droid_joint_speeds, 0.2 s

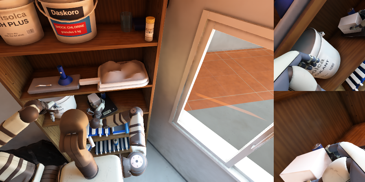R joints 97 14 65 109 -45 103 -26, 582 9 62, 87 46 -14, 47 -88 3, 56, tips 13 5 105, 18 73 106, 3 73 106, -11 73 102. L joints 170 42 63 113 82 -30 -25, 399 214 205, 0 0 -100, -100 0 0, 81, tips 13 10 103, 18 -89 104, 3 -89 105, -11 -90 102. Torso joints 842. Camera -189 -151 921, 69 -14 -71, -17 -98 2

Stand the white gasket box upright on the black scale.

[0.00, 0.00, 0.00, 0.00, 0.00, 0.00, 0.00, 0.30, 0.005, -0.031, 0.000, 0.000, 0.020, 0.000, 0.000, 0.015, 0.000, 0.001, 0.009, 0.001, 0.00, 0.00, 0.00, 0.00, 0.00, 0.00, 0.00, 0.00, 0.000, 0.000, 0.000, 0.000, 0.000, 0.000, 0.000, 0.000, 0.000, 0.000, 0.000, 0.000, 0.000]
